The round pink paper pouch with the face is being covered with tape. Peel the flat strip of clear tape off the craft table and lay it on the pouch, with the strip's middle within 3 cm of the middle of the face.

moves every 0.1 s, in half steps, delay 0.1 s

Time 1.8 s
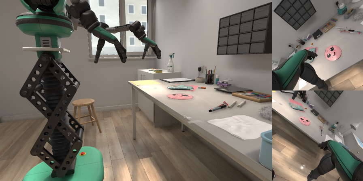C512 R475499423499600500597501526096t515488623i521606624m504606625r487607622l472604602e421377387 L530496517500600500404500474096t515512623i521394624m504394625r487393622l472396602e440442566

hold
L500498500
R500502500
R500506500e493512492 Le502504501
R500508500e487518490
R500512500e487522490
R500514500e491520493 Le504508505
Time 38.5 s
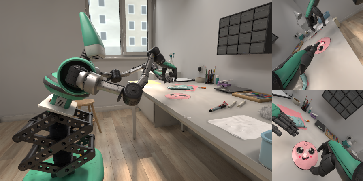C512 R560535508511599503596489526039t515510624i515584625m506544574r490540566l479539559e498541441 L554551563512598483443521580030t556396575i527356597m504346602r482355597l460376584e458535597

Lm500500499
hold
hold
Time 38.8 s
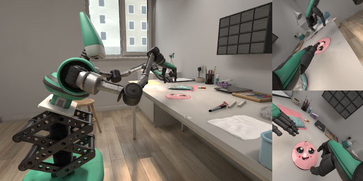C512 R560535508511599503596489526039t515510624i515584625m506544574r490540566l479539559e498541441 L554551563512598483443521580030t556396575i527356597m504347601r482355597l460376584e458535597

done
